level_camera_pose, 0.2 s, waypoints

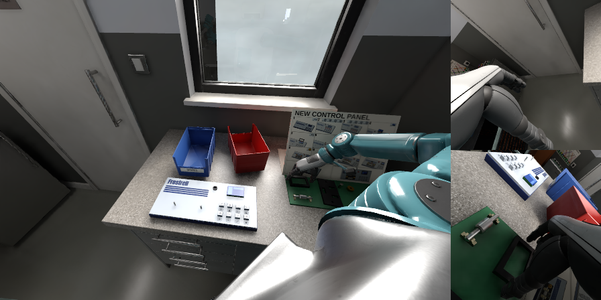R 324 536 417, 0 100 0, -99 0 11, 61, tips 15 -5 124, 15 98 125, 6 43 74. L -485 213 29, 0 100 0, 60 0 -80, 96, tips 15 12 123, 21 -106 124, 4 -106 125. Base. Head -37 41. Camera 564, 0 66 75, 100 0 0
R581634354500600500401500511061t500500500i500500500m500500500 L379553257500600500560500420096t500500500i500500500m500500500 B500500500 E500500

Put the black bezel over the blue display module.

R581635354500600500401500511061t500501500m500500499
